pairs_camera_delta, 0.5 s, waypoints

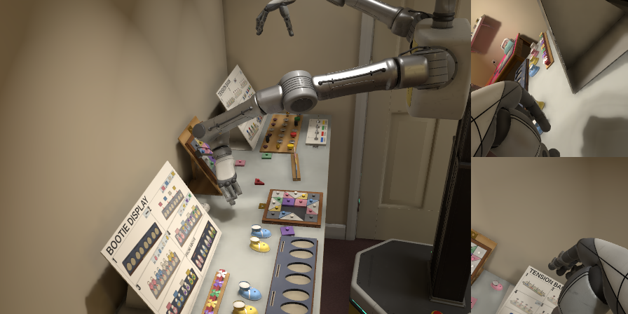R 148 -468 1617, 1 87 49, -94 -15 29, 104, tips 9 -10 133, 25 112 135, 7 113 135, -11 113 131. L -5 145 1453, 38 84 40, 0 -43 90, 14, tips 16 -30 122, 18 -73 124, 6 -46 80, -11 -43 71. Camera 880, -6 -88 -47

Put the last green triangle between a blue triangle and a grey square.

R: position x=+0 y=+0 z=+0 | L: position x=-67 y=+3 z=+3 rotation rx=+5.6 ry=+40.8 rz=+28.6 grip=-1 thumb thumb_x=+0 thumb_y=-1 thumb_z=+0 index index_x=+0 index_y=+0 index_z=+0 middle middle_x=+0 middle_y=+0 middle_z=+0 ring ring_x=+0 ring_y=+0 ring_z=+0
